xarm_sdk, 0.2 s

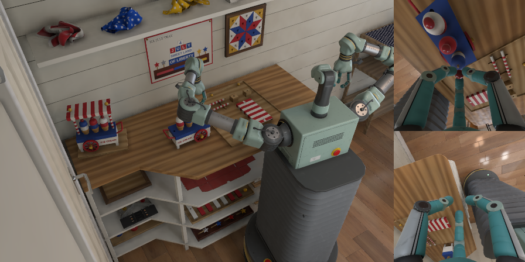R 305 -335 278, 0 0 -100, -79 62 0, 28, tips 0 -22 147, 19 11 147, -19 11 146. L 510 380 216, 0 0 -100, 99 14 0, 13, tips 0 14 146, 13 -7 146, -13 -7 146. Base. Camera -891 834 1395, 70 -22 -68, -34 -94 -4
right.set_servo_cartesian([304.6, -334.5, 278.1, 180.0, -0.1, -128.0])
right.set_gripper_position(169)
right.move_thumb(0.0, -22.0, 146.7)
right.move_index(19.5, 10.8, 146.8)
right.move_middle(-19.4, 10.7, 146.2)
left.set_servo_cartesian([509.8, 379.9, 216.5, -180.0, 0.0, 98.0])
left.set_gripper_position(77)
left.move_thumb(0.0, 14.2, 145.9)
left.move_index(12.8, -6.8, 146.0)
left.move_middle(-12.8, -7.2, 145.7)
base.move(0.0, 0.0, 0.0)

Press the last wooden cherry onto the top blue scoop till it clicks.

right.set_servo_cartesian([304.4, -334.3, 278.2, 180.0, -0.1, -128.0])
right.set_gripper_position(172)
right.move_thumb(0.0, -21.5, 146.7)
right.move_index(19.5, 10.9, 146.8)
right.move_middle(-18.6, 11.1, 147.1)
left.set_servo_cartesian([509.8, 380.0, 216.5, -180.0, 0.1, 98.0])
left.set_gripper_position(2)
left.move_thumb(0.0, 3.0, 140.3)
left.move_index(-2.2, 1.1, 137.7)
left.move_middle(1.3, 2.6, 136.7)
